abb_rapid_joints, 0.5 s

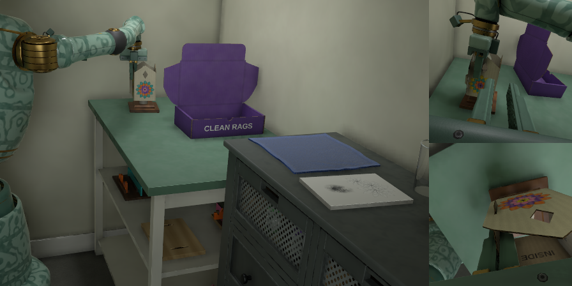R joints 106 11 -86 40 -130 114 130, 688 -157 135, 2 0 -100, 67 -74 1, 1. L joints 27 -7 -27 131 41 -72 8, 509 -48 223, 68 -73 -6, -73 -68 -1, 18. Torso joints 212. Base. Camera -1025 -1457 615, 84 43 -33, 48 -87 7
T_ROB_R: MoveAbsJ [106.3,11.0,-86.5,40.1,-129.6,114.2,129.5], vmax, fine, tool0;
T_ROB_R: g_MoveTo 1.2;
T_ROB_L: MoveAbsJ [27.3,-6.6,-27.5,131.0,41.5,-72.1,7.9], vmax, fine, tool0;
T_ROB_L: g_MoveTo 18.5;
Set_torso [212.4];
Set_base [0.0,0.0,0.0];

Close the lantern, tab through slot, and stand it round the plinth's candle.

T_ROB_R: MoveAbsJ [102.7,11.4,-85.7,41.3,-129.9,110.5,132.1], vmax, fine, tool0;
T_ROB_R: g_MoveTo 0.0;
Set_base [0.0,0.3,0.0];
